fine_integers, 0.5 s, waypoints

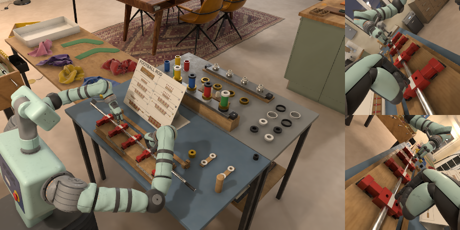R 529 -128 79, 0 13 -99, 1 99 13, 0, tips 18 37 67, 15 39 104, 5 37 62. L 530 127 79, 0 -14 -99, 1 99 -14, 0, tips 18 -38 68, 15 -40 105, 5 -37 63. Base. Camera -63 -913 1089, 53 56 -64, 72 -69 0
52882,-12755,7864,121,31313,2121,0,1765,3727,6747,1478,3948,10441,522,3674,6246,52954,12736,7906,92,31313,-2192,0,1811,-3760,6790,1454,-3995,10453,516,-3669,6284,0,0,0

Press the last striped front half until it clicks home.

52882,-12755,7864,7,31346,2170,0,1739,3687,6704,1464,4001,10490,519,3611,6237,52711,22632,7906,182,31350,-2184,0,1873,-3821,6845,1448,-3990,10486,515,-3668,6273,16,22,-2
